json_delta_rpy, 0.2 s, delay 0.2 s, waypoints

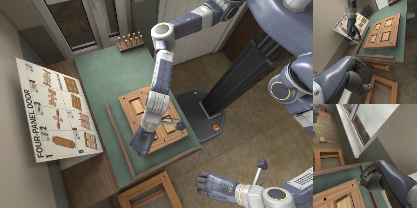R 603 169 126, 0 0 -100, 74 67 0, 0, tips 16 41 125, 24 58 126, 7 52 125, -10 41 61, -20 38 55. L 434 385 143, 0 0 -100, -71 70 0, 45, tips 14 -17 125, 21 -78 126, 4 -77 126, -13 -78 122, -28 -80 109. Base. Camera 657 256 825, -23 -32 -92, -90 42 8

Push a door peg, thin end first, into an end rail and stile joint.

{"right": {"position": {"x": -8.9, "y": -0.3, "z": -6.0}, "thumb": {"thumb_x": 0.5, "thumb_y": 4.8, "thumb_z": -1.7}, "index": {"index_x": -0.7, "index_y": -2.7, "index_z": -0.8}, "middle": {"middle_x": -0.1, "middle_y": -1.7, "middle_z": -0.6}, "ring": {"ring_x": -0.2, "ring_y": -0.3, "ring_z": 0.5}, "little": {"little_x": -0.3, "little_y": 1.7, "little_z": 0.2}}, "left": {"position": {"x": 0.3, "y": 0.2, "z": 0.1}, "rotation": {"roll": -0.1, "pitch": -0.2, "yaw": 0.1}, "thumb": {"thumb_x": 0.3, "thumb_y": 0.1, "thumb_z": -0.3}, "index": {"index_x": 0.0, "index_y": 0.1, "index_z": -0.2}, "middle": {"middle_x": 0.1, "middle_y": -0.1, "middle_z": -0.3}, "ring": {"ring_x": 0.1, "ring_y": -0.7, "ring_z": -0.1}, "little": {"little_x": 0.1, "little_y": 0.3, "little_z": 0.0}}, "base": {"forward": 0.7, "left": -0.1, "turn_left": 0.0}}
